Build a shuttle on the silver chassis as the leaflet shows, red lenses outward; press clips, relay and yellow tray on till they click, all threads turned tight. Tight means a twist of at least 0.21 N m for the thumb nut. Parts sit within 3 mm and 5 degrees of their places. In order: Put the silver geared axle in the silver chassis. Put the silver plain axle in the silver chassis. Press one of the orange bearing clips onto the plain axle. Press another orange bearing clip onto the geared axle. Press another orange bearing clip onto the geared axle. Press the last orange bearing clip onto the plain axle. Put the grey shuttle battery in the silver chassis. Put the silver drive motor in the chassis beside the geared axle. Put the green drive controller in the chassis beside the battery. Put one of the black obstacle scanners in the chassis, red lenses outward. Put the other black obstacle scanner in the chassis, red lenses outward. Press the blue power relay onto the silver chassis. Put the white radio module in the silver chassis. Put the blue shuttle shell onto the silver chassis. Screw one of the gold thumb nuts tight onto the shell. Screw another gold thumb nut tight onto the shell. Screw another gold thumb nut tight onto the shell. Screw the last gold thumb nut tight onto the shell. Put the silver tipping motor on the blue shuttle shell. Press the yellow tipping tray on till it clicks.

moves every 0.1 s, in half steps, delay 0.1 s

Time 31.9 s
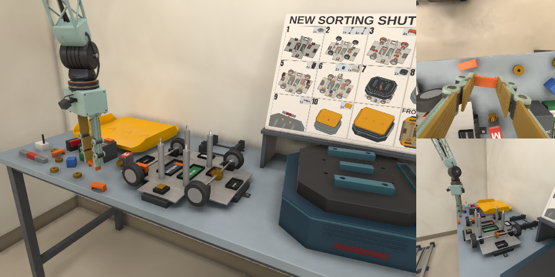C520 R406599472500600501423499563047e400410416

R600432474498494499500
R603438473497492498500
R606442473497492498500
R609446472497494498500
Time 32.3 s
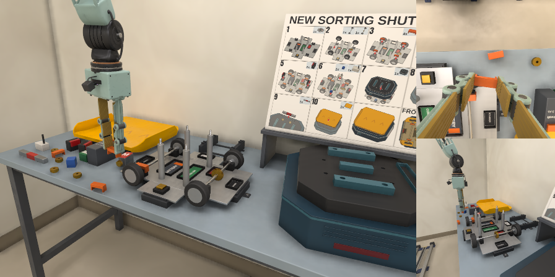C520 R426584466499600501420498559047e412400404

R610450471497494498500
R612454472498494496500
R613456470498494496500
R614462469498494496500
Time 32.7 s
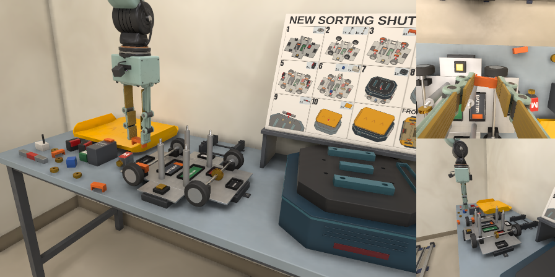C520 R449573461498600501417498555047e424395393

R615468470498492496500
R618476469498492496500
R618486469498494496500
R613498470498494496500
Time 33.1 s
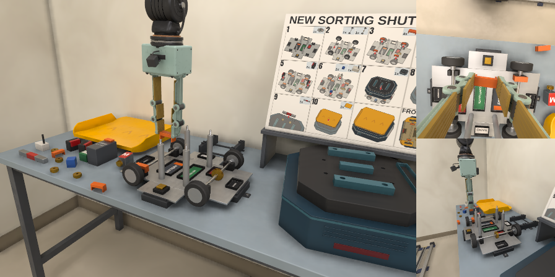C520 R473566454498600501414498551047e436393386

R602514475500494497500
R581534480
R558552485499496494500
R532578493
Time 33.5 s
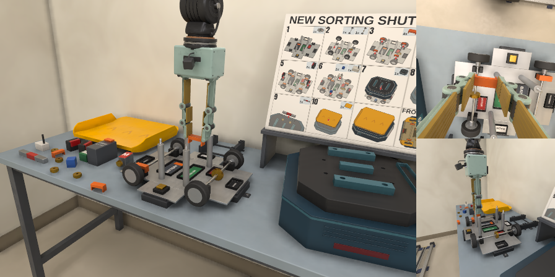C520 R494568449497600500412498547047e449397384

R512596497
R504606501
R500598500
R499570502
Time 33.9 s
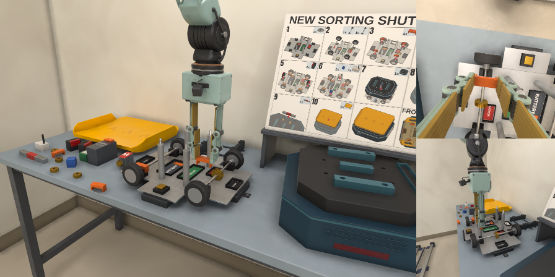C520 R499586448499600499411500546047e456407392

R499542502
R498516499
hold
hold
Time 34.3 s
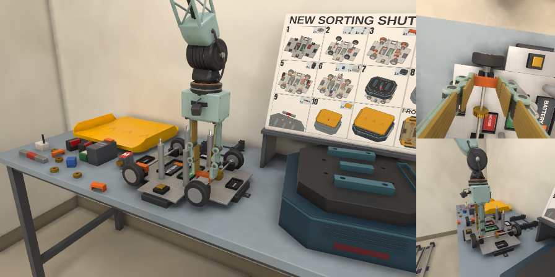C520 R499597448500600500411500546047e460413396

hold
hold
hold
R502516501
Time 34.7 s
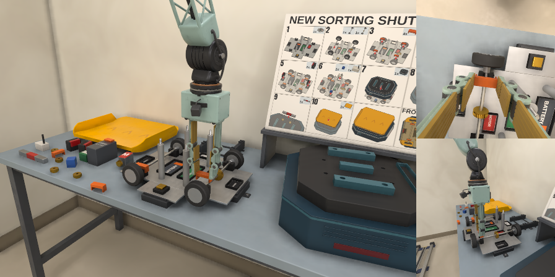C520 R499597448500600500411500546047e460413396

R502530501
R502534501
R500522500
R498518499
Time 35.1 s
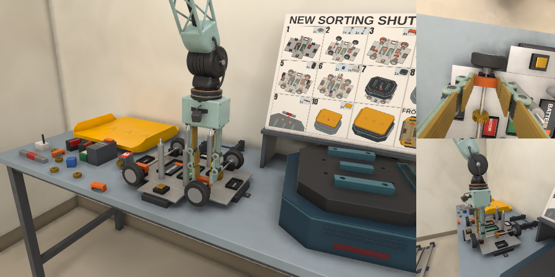C520 R499601448500600499411500546048e461417398

R500524500500500500500
R500522500
R500520500
R500520500
